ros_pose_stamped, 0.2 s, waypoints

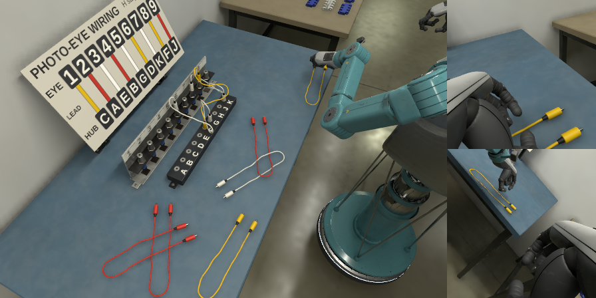R 387 -321 192, 0 0 -100, 70 72 0, 14, tips 17 26 106, 17 67 108, 6 44 74. L 551 40 57, 31 -40 -86, -79 -61 0, 14, tips 18 -27 107, 18 -68 108, 6 -43 74. Base. Camera -172 931 909, 52 -29 -80, -50 -87 0
right_pose: {position: {x: 0.3872, y: -0.3207, z: 0.1925}, orientation: {x: -0.377, y: -0.926, z: 0.000, w: 0.001}}
right_gripper: {position: 0.0141}
right_thumb: {thumb_x: 0.0169, thumb_y: 0.0264, thumb_z: 0.1065}
right_index: {index_x: 0.0173, index_y: 0.0674, index_z: 0.1079}
right_middle: {middle_x: 0.0063, middle_y: 0.0435, middle_z: 0.0739}
left_pose: {position: {x: 0.5508, y: 0.0402, z: 0.0571}, orientation: {x: 0.867, y: -0.425, z: 0.234, w: 0.116}}
left_gripper: {position: 0.0140}
left_thumb: {thumb_x: 0.0177, thumb_y: -0.0266, thumb_z: 0.1066}
left_index: {index_x: 0.0176, index_y: -0.0678, index_z: 0.1081}
left_middle: {middle_x: 0.0064, middle_y: -0.0432, middle_z: 0.0741}
base: {forward: 0.0000, left: 0.0000, turn_left: 0.000}

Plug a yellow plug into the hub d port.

right_pose: {position: {x: 0.3872, y: -0.3206, z: 0.1923}, orientation: {x: -0.377, y: -0.926, z: -0.001, w: 0.001}}
right_gripper: {position: 0.0140}
right_thumb: {thumb_x: 0.0167, thumb_y: 0.0262, thumb_z: 0.1064}
right_index: {index_x: 0.0169, index_y: 0.0668, index_z: 0.1078}
right_middle: {middle_x: 0.0063, middle_y: 0.0435, middle_z: 0.0732}
left_pose: {position: {x: 0.5487, y: 0.0162, z: 0.0467}, orientation: {x: 0.870, y: -0.394, z: 0.270, w: 0.123}}
left_gripper: {position: 0.0137}
left_thumb: {thumb_x: 0.0176, thumb_y: -0.0271, thumb_z: 0.1066}
left_middle: {middle_x: 0.0064, middle_y: -0.0432, middle_z: 0.0742}
